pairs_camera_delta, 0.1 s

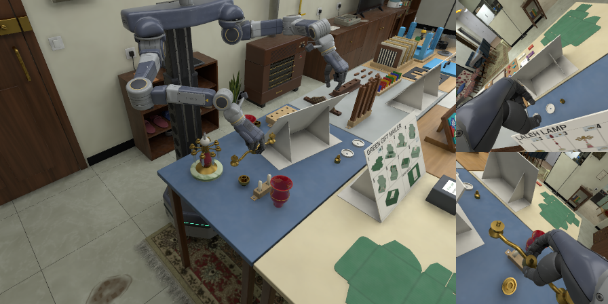R 103 -15 1160, 8 70 71, 84 33 -42, 19, tips 16 29 124, 24 62 125, 7 64 125, -10 43 55, -22 42 51. L 446 -281 1254, 4 76 64, -69 -45 58, 12, tips 15 -28 124, 15 -66 125, 6 -43 74, -10 -40 66, -21 -39 60. Base. Camera 917, 0 -78 -63

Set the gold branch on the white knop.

R: position x=-14 y=-10 z=+2 rotation rx=-0.2 ry=-0.7 rz=-0.6 grip=-15 thumb thumb_x=+3 thumb_y=+23 thumb_z=-8 index index_x=-2 index_y=-12 index_z=-4 middle middle_x=-1 middle_y=-12 middle_z=-5 ring ring_x=+0 ring_y=-1 ring_z=+1 little little_x=+1 little_y=+0 little_z=+0 | L: position x=-3 y=-3 z=+2 rotation rx=+0.1 ry=+0.1 rz=-0.2 grip=+1 thumb thumb_x=+1 thumb_y=+1 thumb_z=+0 index index_x=+1 index_y=+0 index_z=+0 middle middle_x=+0 middle_y=+0 middle_z=+0 ring ring_x=+0 ring_y=+0 ring_z=-1 little little_x=-1 little_y=+0 little_z=+0
